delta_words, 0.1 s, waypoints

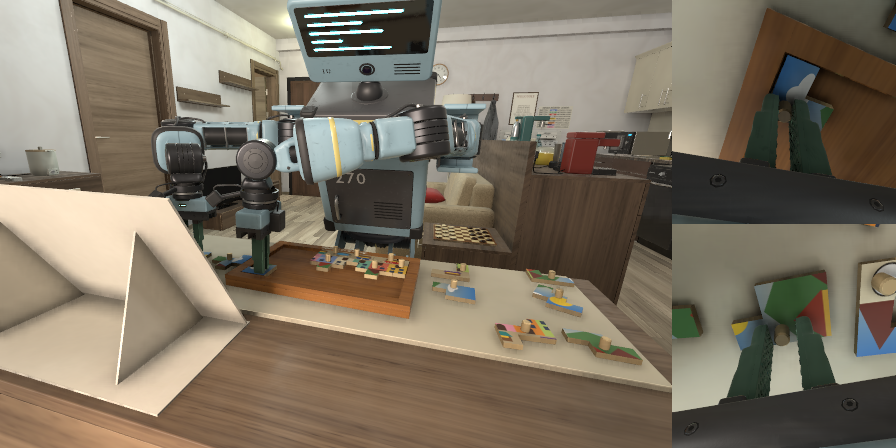R -340 263 730, 0 100 -1, -99 0 12, 21. L -144 249 594, -3 100 3, 17 -3 99, 11. Base. Camera 296, 0 26 96, 100 -2 0

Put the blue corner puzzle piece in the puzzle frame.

R right 0 close 21 L right 0 open 9 B500500500
